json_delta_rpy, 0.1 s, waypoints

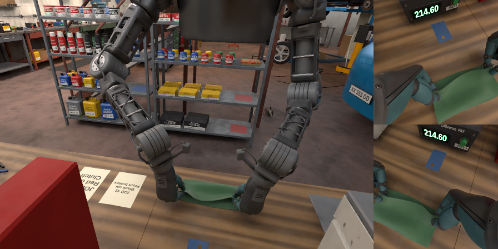R 396 -75 26, -65 30 -70, 73 0 -68, 0, tips 15 41 124, 16 55 126, 6 44 66, -10 42 58. L 391 93 24, -65 -30 -70, -73 -1 69, 0, tips 15 -41 124, 16 -53 126, 6 -44 66, -10 -42 58. Base. Camera 900 12 539, -87 -14 -47, -17 98 3

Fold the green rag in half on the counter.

{"right": {"position": {"x": 1.0, "y": 0.0, "z": 1.0}, "thumb": {"thumb_x": 0.0, "thumb_y": -7.2, "thumb_z": 0.1}, "index": {"index_x": -0.5, "index_y": 4.8, "index_z": -1.1}, "middle": {"middle_x": 0.0, "middle_y": 0.6, "middle_z": 6.4}, "ring": {"ring_x": 0.0, "ring_y": -1.0, "ring_z": 6.1}}, "left": {"position": {"x": 2.0, "y": 0.3, "z": 2.0}, "thumb": {"thumb_x": 0.0, "thumb_y": 8.1, "thumb_z": -0.1}, "index": {"index_x": -0.5, "index_y": -6.6, "index_z": -1.0}, "middle": {"middle_x": 0.0, "middle_y": 0.0, "middle_z": 6.1}, "ring": {"ring_x": 0.0, "ring_y": 2.3, "ring_z": 7.0}}, "base": {"forward": 0.0, "left": -0.1, "turn_left": 0.0}}
